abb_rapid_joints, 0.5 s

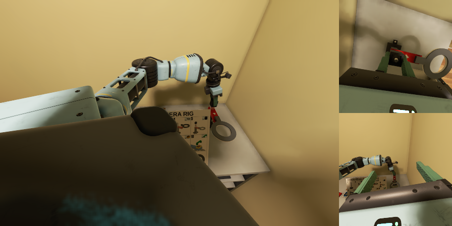R joints 87 33 -22 137 -111 69 22, 379 -63 1371, 52 85 -7, 84 -50 20, 110. L joints 105 51 -90 74 -89 71 -5, 615 373 993, 25 -14 -96, -46 -89 0, 31. Torso joints 474. Base. Head 57 43. Camera 111 70 1400, 39 61 -69, 84 -54 0
T_ROB_R: MoveAbsJ [87.3,33.5,-22.3,137.4,-110.7,69.2,22.3], vmax, fine, tool0;
T_ROB_R: g_MoveTo 110.0;
T_ROB_L: MoveAbsJ [104.6,51.4,-89.6,74.2,-89.5,71.2,-4.9], vmax, fine, tool0;
T_ROB_L: g_MoveTo 31.1;
Set_torso [474.4];
Set_base [0.0,0.0,0.0];
Set_head [57.4,43.3];

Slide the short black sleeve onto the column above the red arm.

T_ROB_L: MoveAbsJ [102.2,51.1,-90.0,73.8,-90.3,68.7,-5.1], vmax, fine, tool0;
T_ROB_L: g_MoveTo 0.0;
Set_head [57.3,43.3];
